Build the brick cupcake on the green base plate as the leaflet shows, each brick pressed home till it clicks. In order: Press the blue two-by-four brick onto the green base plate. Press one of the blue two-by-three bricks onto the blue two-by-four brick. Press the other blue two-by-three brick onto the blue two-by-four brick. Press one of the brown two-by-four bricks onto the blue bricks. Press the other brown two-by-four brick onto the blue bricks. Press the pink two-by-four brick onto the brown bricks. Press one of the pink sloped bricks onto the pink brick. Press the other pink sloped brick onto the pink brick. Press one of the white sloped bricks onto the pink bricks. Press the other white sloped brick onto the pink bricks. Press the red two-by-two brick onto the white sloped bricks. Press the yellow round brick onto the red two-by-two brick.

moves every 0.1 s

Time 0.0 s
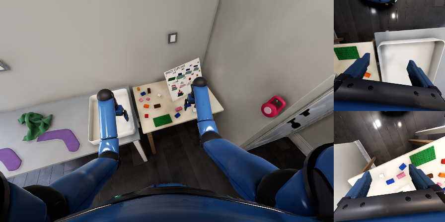C555 R546678383500600500400500495094e550635305 L423679361500600500400500495094e437643286

L500500500500500500460
R501502492 L507501499500503500460
R502505480 L517502497500507500460
R503509465 L531505494500513500500
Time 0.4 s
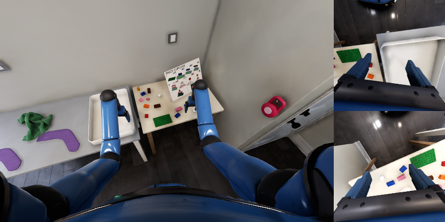C555 R546680379500600500400500495094e550638301 L426679360500600500400500500087e439644284

R504513451 L543507491500519500460
R505516443 L551507490500522500473
R505517441 L554508490500523500500
R505517441 L554509491500523500500
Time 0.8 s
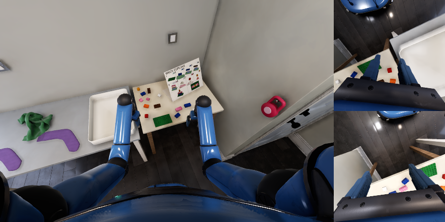C555 R548687353500600501400500495094e551649279 L450683356499600500406499535046e446646280

R505517441 L554510491500523499500
R505514441 L550509492500522499500
R505510441 L544508492500520499500
R505506439 L535506493500515499500
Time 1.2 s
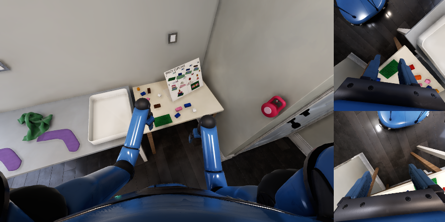C555 R550692327500600501400500495094e553654253 L471687352500600500422500563046e453647277

R505502439 L525504495500509500500
R505497440 L514502498500504500500
R504492440
R504490444 L500500500
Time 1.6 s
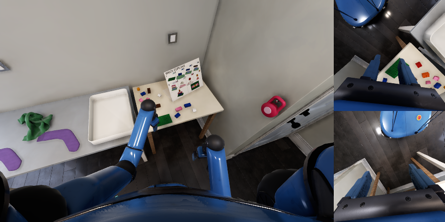C555 R552690300500600501400500495094e553650226 L476688352500600500426500567046e455647277

R504489449
R503491459
R502493471
R502496483
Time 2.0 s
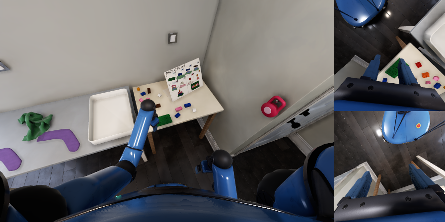C555 R553687285500600500400500495094e553643207 L476688352500600500426500567046e455647277

hold
hold
hold
hold
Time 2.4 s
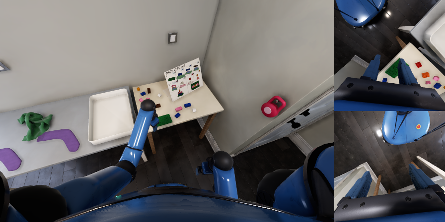C555 R553686284500600500400500495094e552642205 L476688352500600500426500567046e455647277

B501500500
B504499499
B508498498
B512496497
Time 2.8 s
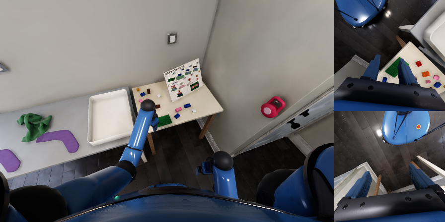C555 R554686284500600500400500495094e553642206 L476688352500600500426500567046e455647278

B515495497
B519494496
L501500501 B522494495
B526493494
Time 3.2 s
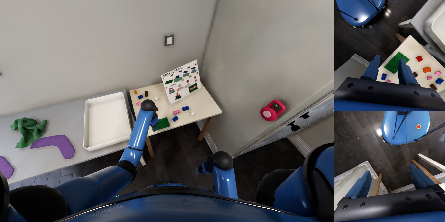C555 R553686284500600500400500495094e552642204 L476688352500600500426500567046e454647275

B529492493
B531491492
B533490492
B536489492
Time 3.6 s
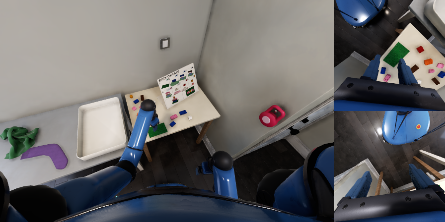C555 R554686284500600500400500495094e552642203 L476688352500600500426500567046e454647275

B538488491
B540488490
B541488490
B542488491
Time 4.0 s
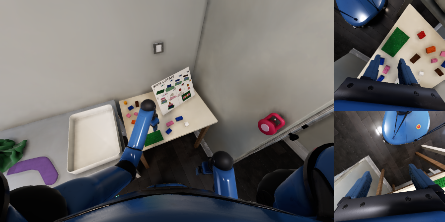C555 R553686284500600500400500495094e552642203 L476688352500600500426500567046e454647274

B542488491
B542488490
B541488490
B541487490
